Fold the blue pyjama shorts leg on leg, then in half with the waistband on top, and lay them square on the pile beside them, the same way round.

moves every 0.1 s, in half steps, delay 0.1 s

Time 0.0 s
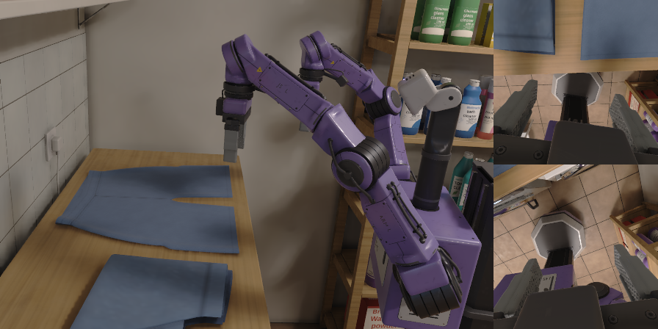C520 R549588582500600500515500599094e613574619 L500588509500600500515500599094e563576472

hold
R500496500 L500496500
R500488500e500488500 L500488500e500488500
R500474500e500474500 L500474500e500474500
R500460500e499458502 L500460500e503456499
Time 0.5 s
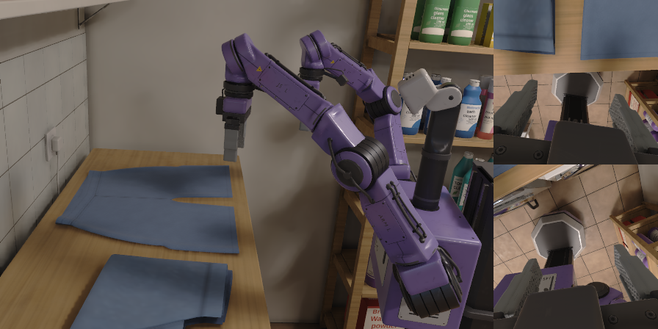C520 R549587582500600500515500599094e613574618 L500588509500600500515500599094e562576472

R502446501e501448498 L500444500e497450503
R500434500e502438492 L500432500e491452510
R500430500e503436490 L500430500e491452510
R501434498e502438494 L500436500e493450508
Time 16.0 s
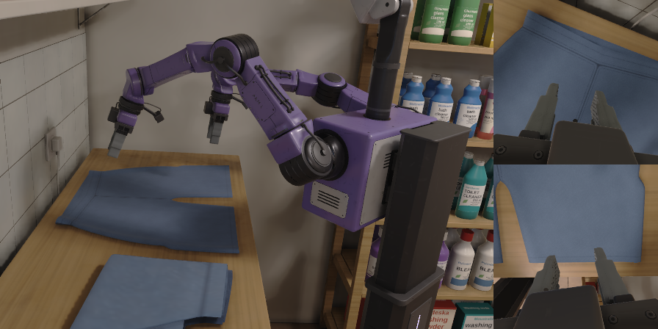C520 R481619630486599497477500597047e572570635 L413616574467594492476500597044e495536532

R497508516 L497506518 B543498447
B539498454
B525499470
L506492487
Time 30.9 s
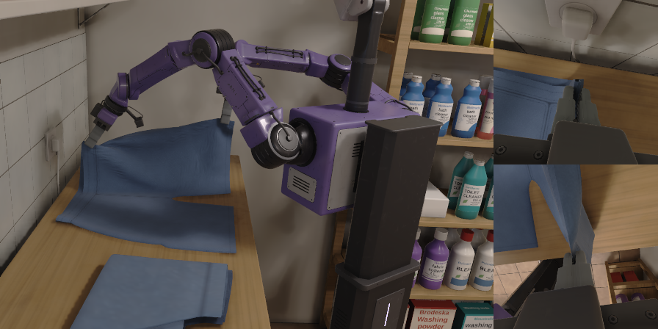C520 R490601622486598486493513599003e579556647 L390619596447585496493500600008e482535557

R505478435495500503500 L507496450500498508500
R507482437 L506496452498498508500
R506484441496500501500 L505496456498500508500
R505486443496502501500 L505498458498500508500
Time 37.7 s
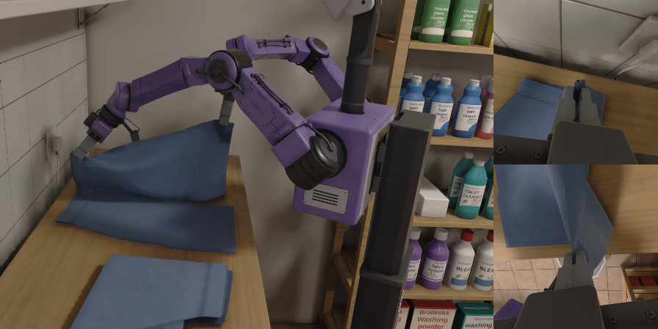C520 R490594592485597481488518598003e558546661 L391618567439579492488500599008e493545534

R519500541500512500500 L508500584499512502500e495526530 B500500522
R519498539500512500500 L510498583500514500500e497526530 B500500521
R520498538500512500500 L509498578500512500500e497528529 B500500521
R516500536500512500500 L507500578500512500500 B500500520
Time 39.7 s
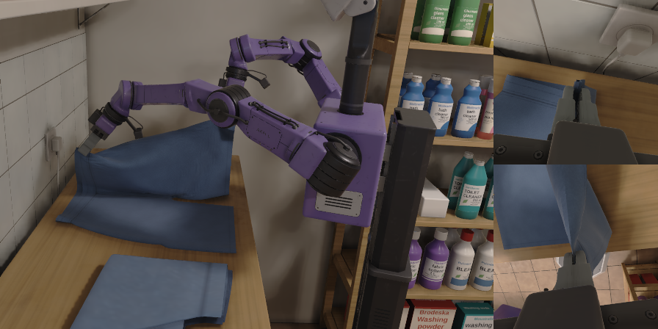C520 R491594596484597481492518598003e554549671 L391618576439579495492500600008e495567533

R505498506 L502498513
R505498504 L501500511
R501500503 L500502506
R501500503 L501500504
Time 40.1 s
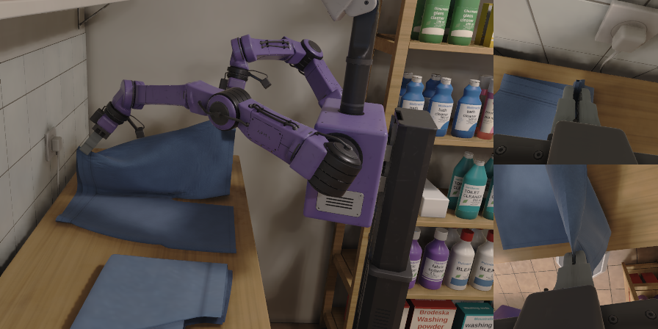C520 R492594597484597481493518598003e555549671 L392618578438579496493500600008e495568534

hold
R502498501
R501498498 L501498498
hold
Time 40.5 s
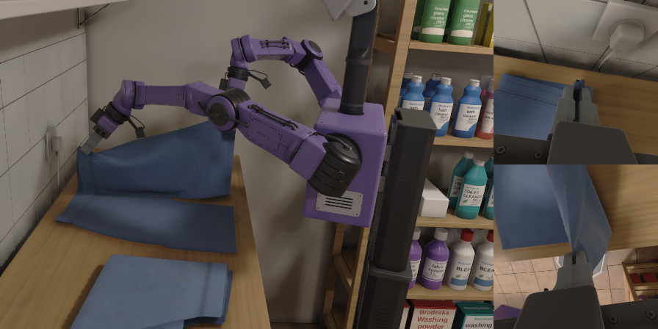C520 R492594598484597481493518598003e556549671 L392618579439579496493500600008e495569534

L499500497
hold
hold
hold
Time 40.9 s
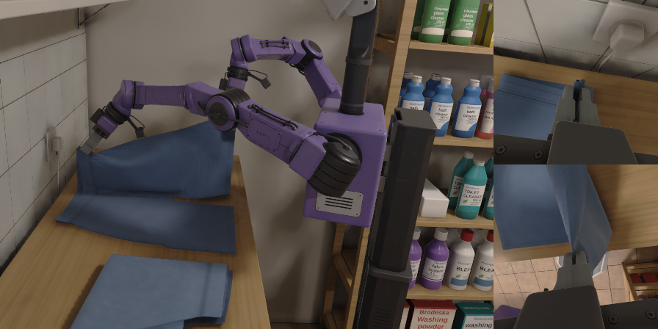C520 R492594598484597481493518598003e555549671 L392618578439579496493500600008e495569534

hold
hold
hold
hold
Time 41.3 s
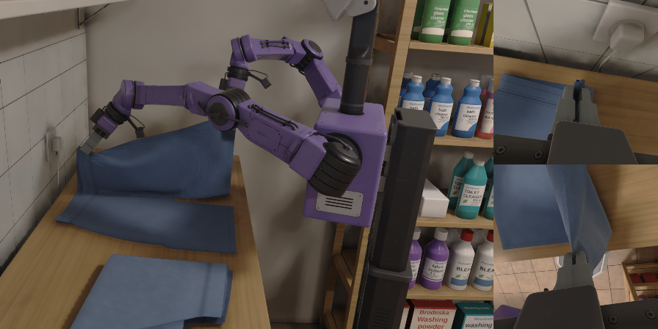C520 R492594598484597481493518598003e555549671 L392618578439579496493500600008e495569534

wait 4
Re489518507
Re479532512
Re472544515
R500500500e471546512
R500498492e474530502 L502500494
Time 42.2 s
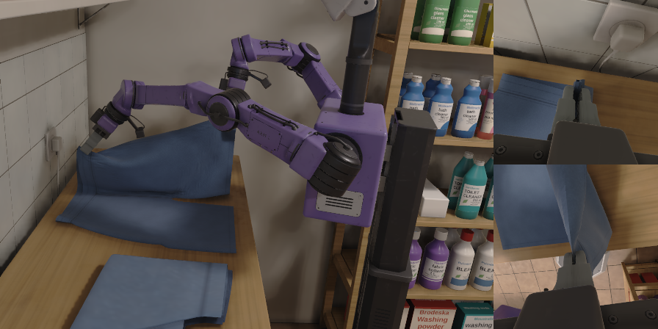C520 R492594597484597481493518598003e553552673 L392618578438579496493500600008e495568534

R501494484e479512494 L502500488502500501500
R503490471e480494483 L501500482504500499500
R502490465503500499500 L501502477
R504490459 L499504475504500499500
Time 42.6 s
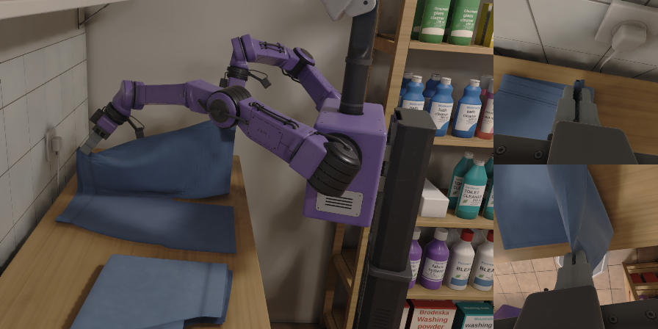C520 R492594596484597482493517598003e549556672 L392618577438579496493500600008e496566533

R503492457 L500506473504500499500
R503492455502498501500 L499506470506498500500
R503494451 L501506471506498500500
R504494447503498499500e472480462 L501506469506498500500
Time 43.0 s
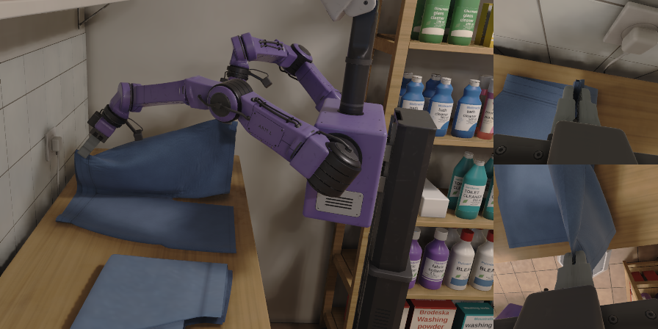C520 R493592589485597483493516598003e546552668 L392619573439579498493497600008e496561530

R505496443e471482460 L502508467507500498500
R506498441503500499500e470480455 L500508466507500498500
R505500437503500499500e470480453 L500510465509500499500
R506504433503500499500e468480448 L500510465509500499500
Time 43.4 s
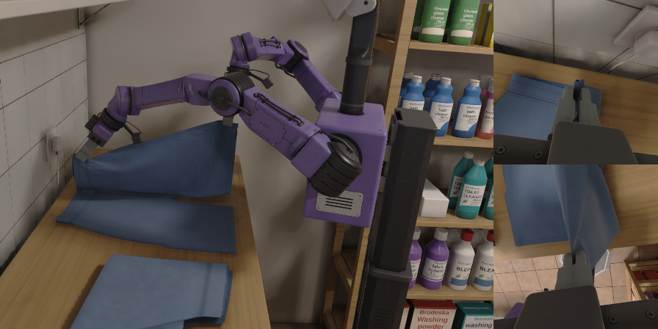C520 R493592581485598484492515599003e542549662 L392620568439580501492493599008e496557526

R507510429503498497500 L502514465511500499500
R509518423 L502516465511500499500
R508528421503498497500 L502518465511500499500
R509536417503500497500e462494432 L501518463511500499500
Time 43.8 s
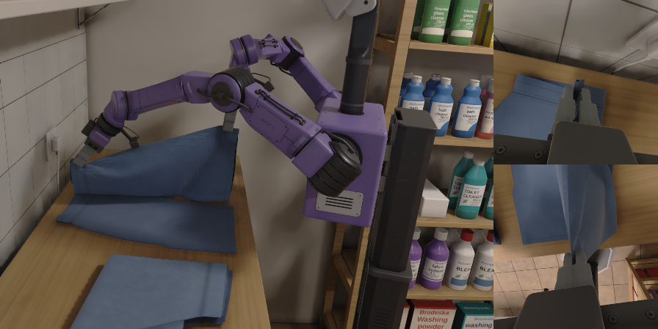C520 R494593570487598486492513599003e536546653 L392622563440580505492488599008e496554522

R509544417503500497500e460500427 L501518463511500499500
R509550417503500497500e460506427 L501520463511500499500
R508552419503500497500e462508426 L502524465511500499500
R508556421501500496500 L502524467511500499500
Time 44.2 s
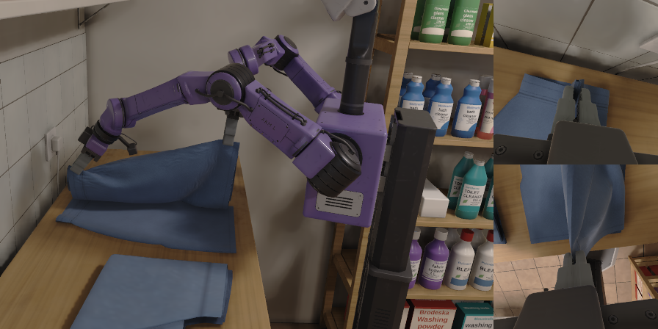C520 R495600557489599489492511599003e530545641 L392625557440580510492482598008e495551516

R507556425501500496500 L501524469511500499500
R507558431503498497500 L502524473511500497500
R507556437503500497500 L501524475511500497500
R507558444504500495500e476522436 L501526477513502498500
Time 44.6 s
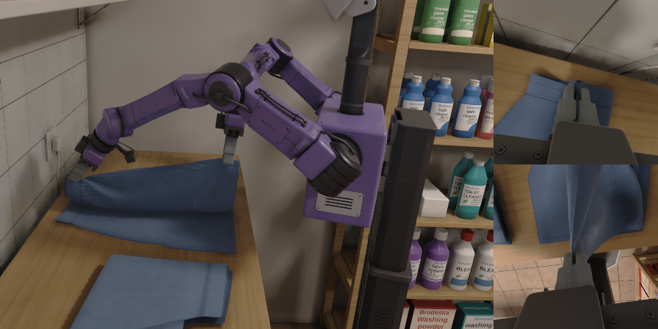C520 R496609544491599490492509599003e525546630 L392629552441579515492476597007e494551511

R508558448506500495500e475528438 L501526477513502498500
R505560451506500495500 L500528479513502498500
R506562454506498495500 L500526479511500499500
R505564458506500495500 L500528481511500499500
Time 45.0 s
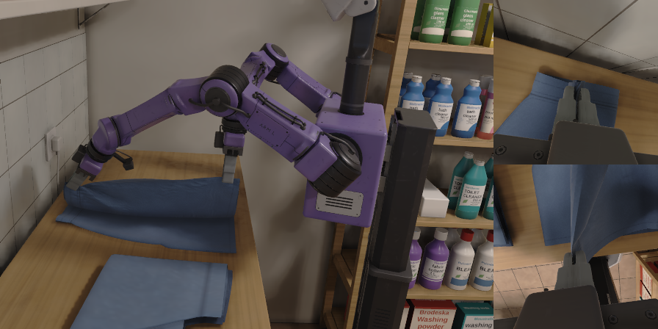C520 R497618536494600493492506600003e521550619 L392633548442579521493469595007e492552505

R505564462506500495500e480540450 L500526485511500499500
R504562466506500495500e481544454 L500526485511502497500
R504560468e483544459 L500526487509502497500
R503558471503500497500e488538459 L498526487509502499500
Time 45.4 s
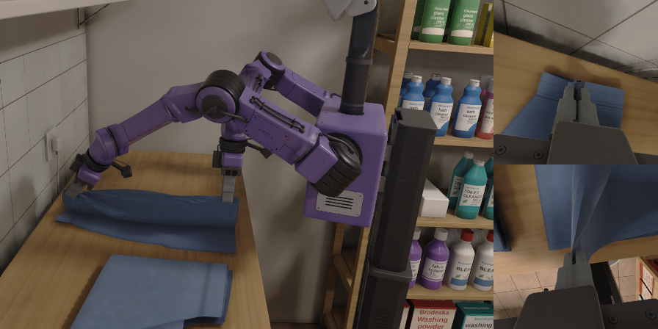C520 R498628529497600497493503600003e518556611 L393638546443578526493464593007e491554500

R501554475503500497500e492532464 L499522489509500499500
R505550478503500497500e494528467 L500520492509500499500
R503544482e495526469 L500518494
R502532488503500499500 L499514496
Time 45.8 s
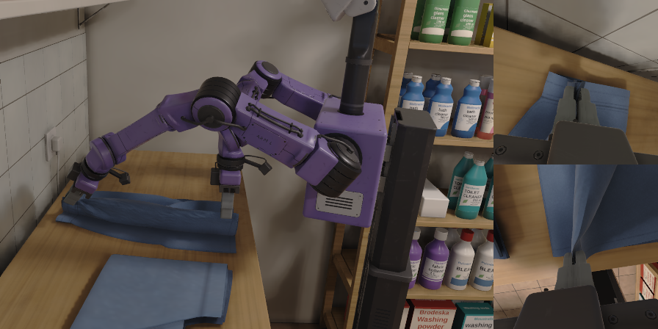C520 R498637525499600499492501600003e516561605 L392642543444577530493459591007e489558496

L499508497502500501500
R501506498
hold
hold
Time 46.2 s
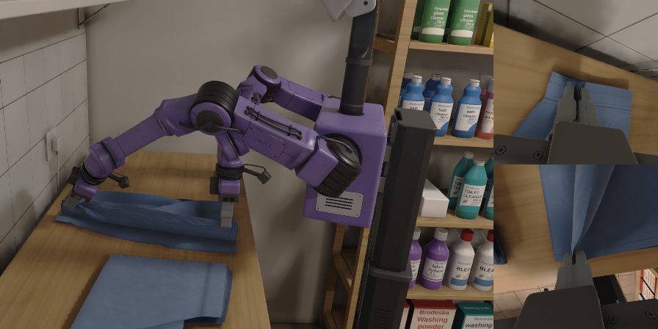C520 R498641523500600500492500600003e516564602 L392643543444577531493458590007e488559494

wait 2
Re493514502
Re486532510
Re478558516
Re476572516
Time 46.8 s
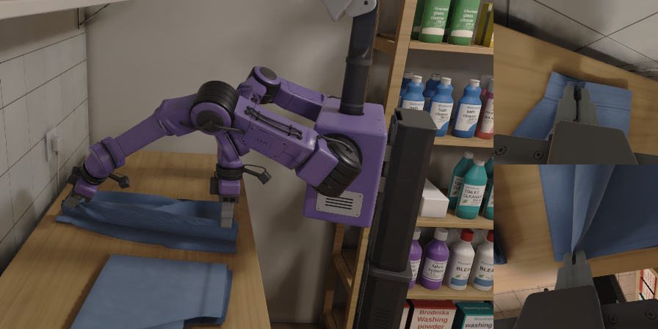C520 R498641523500600500492500600003e515565603 L392643543444577531493458590007e488559494

Re478580516
Re483576514 L500500500
R500504500502500501500 L500502500504500499500
R502510501504500501500 L500504500509502499500
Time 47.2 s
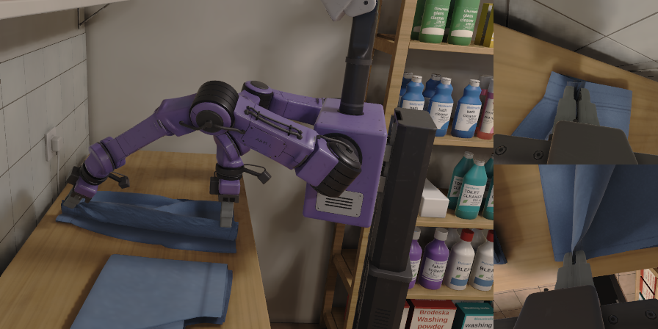C520 R498641523500600500492500600003e512577606 L392643543444577531493458590007e488559494

R502514501506500500500 L500504500513502498500
R503518499506500500500 L499504497515502498500
R503518499506500500500e502508488 L499506497518502497500
R502520501508500500500e502510486 L499508497520502498500
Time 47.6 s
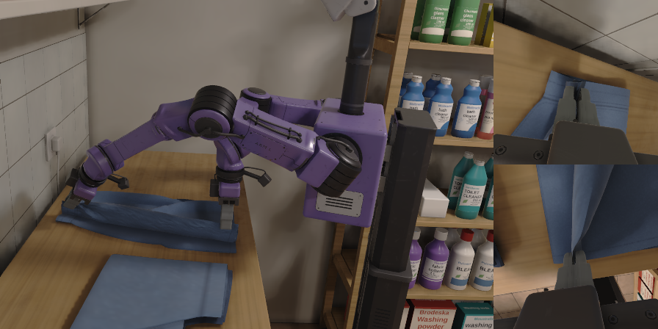C520 R498643523500600502492498600003e512580604 L392644543445575536493453588007e488561490

R502520501508500500500 L500506500520504498500
R502520501508500500500 L501508498520504498500
R502520501508500500500 L499506497520502498500
R502518501 L499506496518502497500
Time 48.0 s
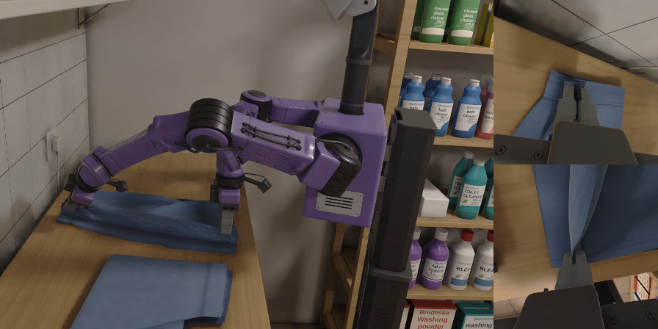C520 R498646523500600506492494599003e512582602 L392645543447572545494444583007e487567483

R502516501506500502500 L499504497515502498500
R502512501 L498502499513502500500
R500508500504500501500
R500504500 L500502500
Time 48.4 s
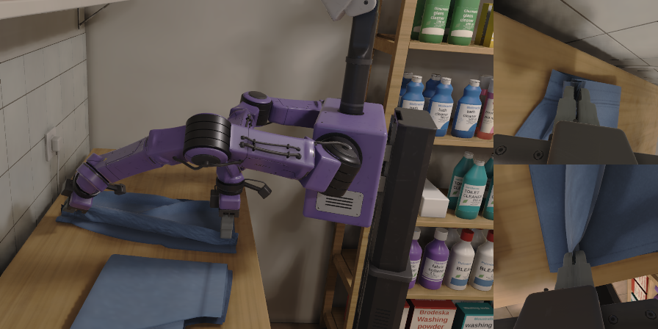C520 R499649523499600510492490599003e512582600 L392646542448569551494437578007e487572477

hold
hold
hold
hold
hold
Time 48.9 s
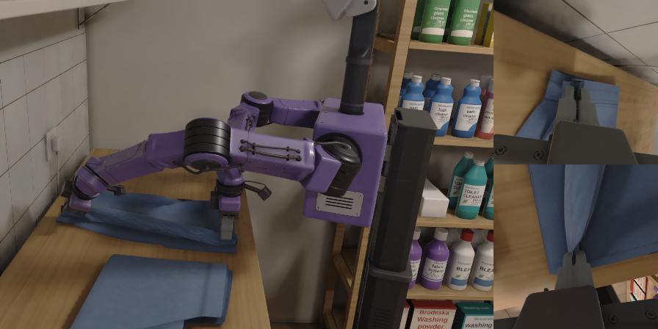C520 R499649523499599511492489599003e512582599 L392646542448568553494436577007e487573476

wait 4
R500500500500500500510 L500498500500500500505
R500500500500500500523 L500496500500500500516
L500494500
R500498500500500500512 L500492500500500500511
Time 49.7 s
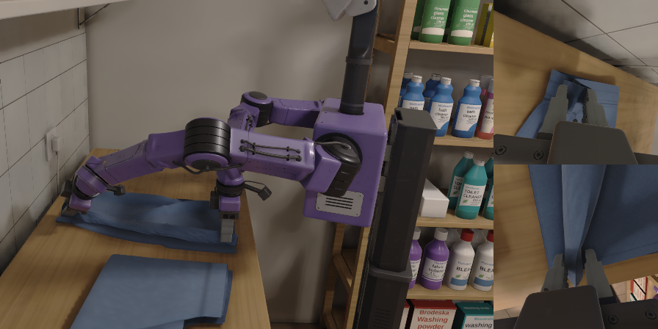C520 R499649523499599510492489599026e513582599 L392646542448568553494436576023e487573476

L500490500
R502496501500500500513 L500488500500500500511
L500486500
R499496502 L502486501
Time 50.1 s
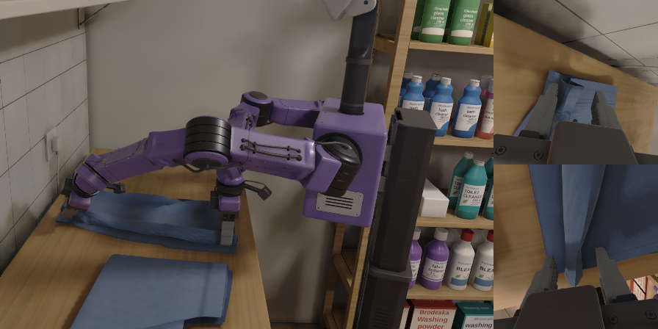C520 R499649523499599511492489599051e513582599 L392644542448567553494436576045e487572476

R499494502498500499500 L502486501496500499500
R499490502496500499500 L502484501490500499500
R500486500494500498500 L503480499486500498500
R500480500494500500500 L505476497484500499500
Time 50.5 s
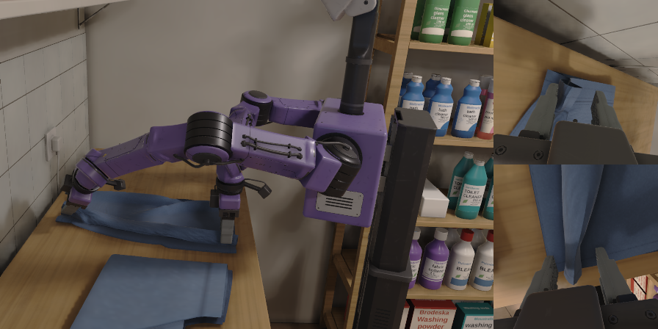C520 R499648523499600509492491599051e512582600 L392642542449569551494438578045e487570477

R502476501494500500500e497498516 L508474494484500499500
R502470501494500500500 L511474493484500499500
R500466500494500498500 L514472490484500497500
R500462500494500498500 L514468490484500497500
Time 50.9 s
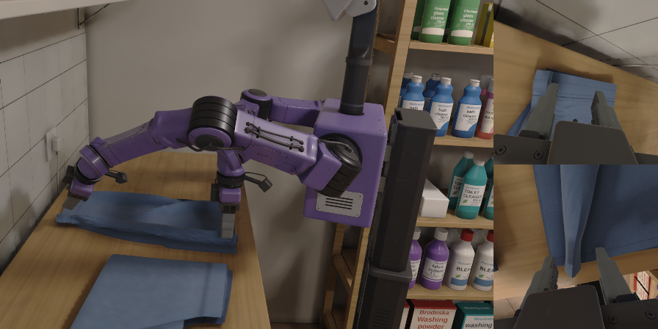C520 R499644523499600506492494600051e512581602 L393638541449574545494445583045e488564480

R500458500494500500500 L514466488484500497500
R502454501494500500500 L514464488484500499500
R500450500494500500500e500484515 L515462486484500499500
R500450500494500498500 L517462486485500500500
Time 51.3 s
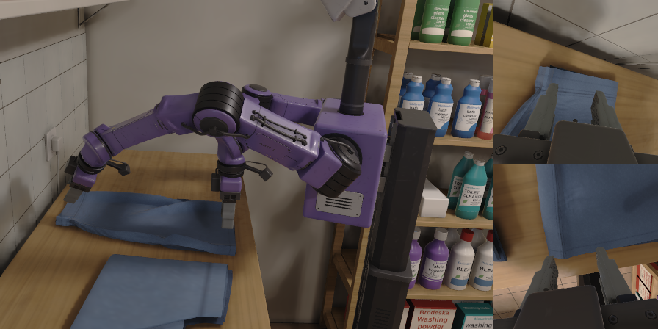C520 R499638523500600502492497600051e512578604 L395633539450578538493453588045e491557483

R500464500 L514472490490500499500
R500480500
hold
hold
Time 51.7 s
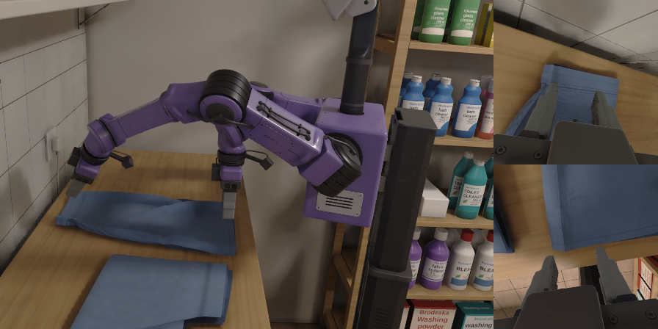C520 R499632523500600500492500600051e512576606 L397629538450580534493457590045e493551484

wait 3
R502500501
L499500502
hold
L501498503
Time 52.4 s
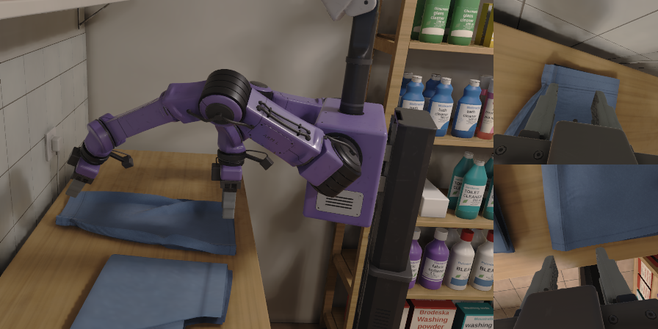C520 R499632523500600500492500600051e512576606 L397629538450580534493457590045e494551485

hold
hold
hold
L500500500
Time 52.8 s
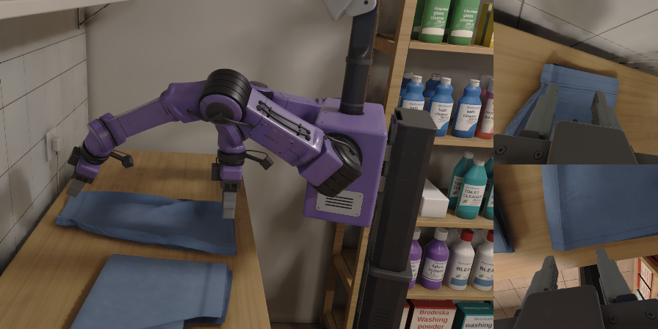C520 R499632523500600500492500600051e512576606 L397629538450580534493457590045e494551485

R499500502 L499500502
R499500504 L500500506 B500500503
L499500510 B500500506
R498500506500502500500 L498500512500502500500 B500500510
R498500508 L499500516 B500500513
R496500511500504500500 L499500523500504500500 B500500516
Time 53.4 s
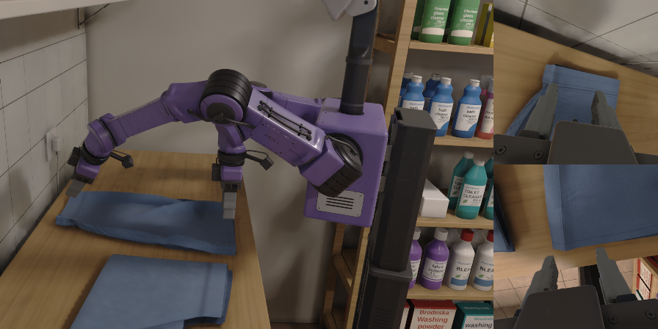C520 R499632523500600500491500600051e511576605 L397629537450580533492458590045e494551484

R495500515500506500500 L499500531500506500500 B500500518
R494500519500508500500 L496500541500506500500e489514515 B500500520
R493498523500508500500 L495500551500508500500 B500500521
R490498526500508500500 L494500559500508500500 B500500523
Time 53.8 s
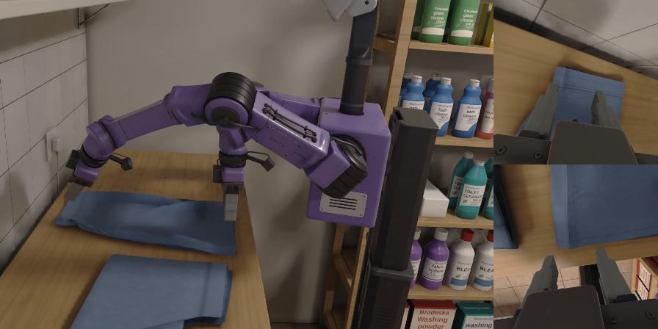C520 R500632520500600500489500599051e509575604 L398629532449580532490458590045e497552482

R489498530500510500500 L495500565500510500500 B500500524
R488500532500510500500 L493498569500510500500 B500500525
R487500534500510500500e494500532 L492498573500512500500 B500500524
R487500534500512500500e494504534 L492498575500512500500 B500500523
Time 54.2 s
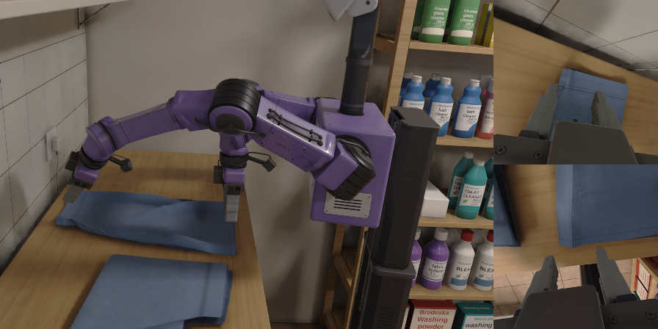C520 R500632519500600500487500599051e505574603 L398629529449580531488458590045e499555481

R487500536500512500500 L491500577500512500500 B500500522
R487500536500512500500 L493500577500512500500 B500500521
R487500534500510500500 L493500575499512502500 B500500520
R488500532500510500500 L493500569499510502500 B500500518
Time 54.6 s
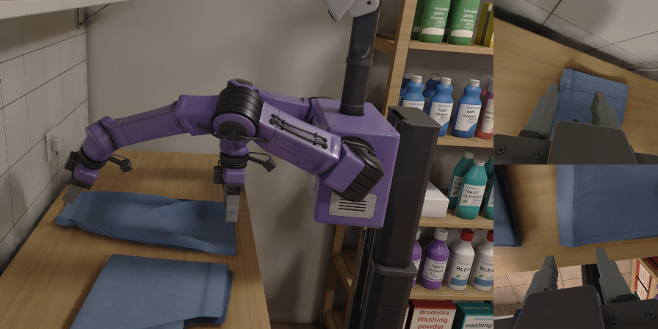C520 R500632519500600500487500599051e500574603 L398629529449580531488458590045e501559482

R491500531500510500500 L493500565500510500500 B500500515
R489500528500510500500 L494500561500508500500 B500500512
R490500524500508500500 L494500555500508500500 B500500509
R492500520500506500500 L496498547502508501500 B500500506
